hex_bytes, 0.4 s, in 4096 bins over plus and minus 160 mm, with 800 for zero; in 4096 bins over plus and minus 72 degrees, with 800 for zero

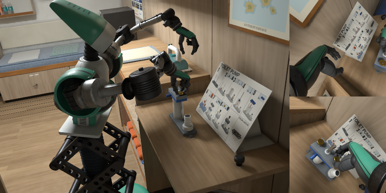R 119 561 1220, 0 100 0, 86 0 51, 15, tips 19 33 124, 24 61 125, 5 64 125, -10 43 56, -22 42 51. L 192 426 1425, 0 100 -1, -93 0 36, 34, tips 15 -22 124, 24 -72 126, 6 -72 126, -10 -40 66, -21 -39 59. Base. Camera 1550, -4 42 91, 100 10 0

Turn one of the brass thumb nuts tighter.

7FF7FD804800802859FFF7ED7F4800800800800800800800800800800800800800800800800800800800A39800800800800800800800800800800800800800800800800800800
